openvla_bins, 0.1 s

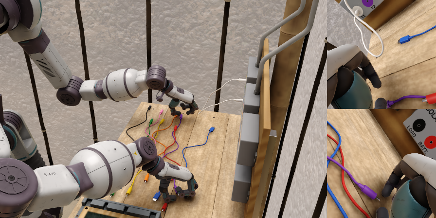R 59 317 1149, 11 93 34, 97 -17 15, 11, tips 23 36 133, 26 80 135, 9 54 93. L 95 25 1571, 4 72 69, -99 11 -6, 11, tips 24 -36 133, 26 -80 135, 9 -55 93. Base. Camera 872, 0 -85 -52

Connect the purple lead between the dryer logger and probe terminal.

127 125 134 128 128 128 25 128 128 128 128 128 128 128 128 128 126 131 129 128 116 121 24 128 128 128 128 128 128 128 128 128 128 128 128
